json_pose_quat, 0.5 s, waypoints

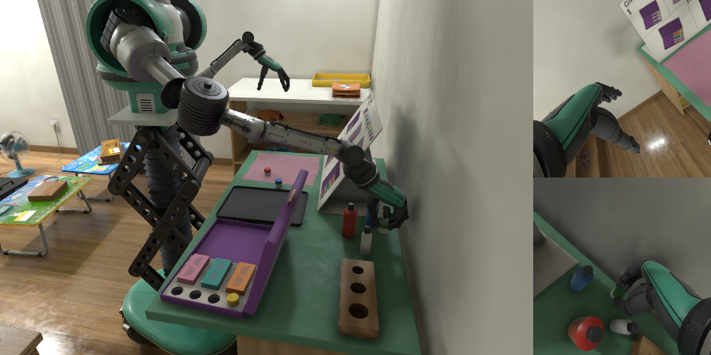R 636 -348 859, 1 0 -100, 100 1 1, 16, tips 15 31 124, 24 63 125, 6 61 124, -10 40 61, -21 39 55. L 330 420 1024, -1 1 -100, -98 18 1, 96, tips 15 12 123, 21 -106 124, 4 -106 125, -13 -107 122, -28 -104 102. Base. Camera 399 -1101 1358, -6 89 -45, 100 6 -2
{"right": {"position": [0.636, -0.348, 0.859], "rotation": [0.001, 0.702, 0.712, 0.004], "gripper": 0.016, "thumb": [0.015, 0.031, 0.124], "index": [0.024, 0.063, 0.125], "middle": [0.006, 0.061, 0.124], "ring": [-0.010, 0.040, 0.061], "little": [-0.021, 0.039, 0.055]}, "left": {"position": [0.330, 0.420, 1.024], "rotation": [0.001, -0.641, 0.768, 0.005], "gripper": 0.096, "thumb": [0.015, 0.012, 0.123], "index": [0.021, -0.106, 0.124], "middle": [0.004, -0.106, 0.125], "ring": [-0.013, -0.107, 0.122], "little": [-0.028, -0.104, 0.102]}, "base": [0.000, 0.000, 0.000]}

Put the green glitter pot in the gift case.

{"right": {"position": [0.551, -0.355, 0.977], "rotation": [0.001, 0.563, 0.826, 0.003], "gripper": 0.001, "thumb": [0.017, 0.052, 0.117], "index": [0.022, 0.051, 0.122], "middle": [0.006, 0.054, 0.121], "ring": [-0.010, 0.041, 0.057], "little": [-0.021, 0.040, 0.052]}, "left": {"rotation": [0.002, -0.643, 0.766, 0.007]}}
